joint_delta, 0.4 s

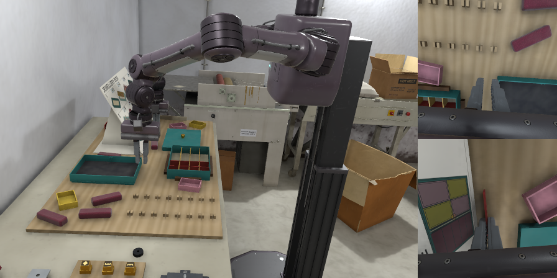R joints 87 36 -121 59 -59 14 26, 580 -341 35, 0 0 -100, -100 -2 0, 2. L joints 101 29 -122 80 -65 13 50, 556 197 124, 0 0 -100, 100 -1 0, 13. Torso joints 837. Base. Camera 390 1134 592, -4 -92 -38, -100 2 6

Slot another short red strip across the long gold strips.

R534518504540474495490498 L500501500501500499500500 B500500500
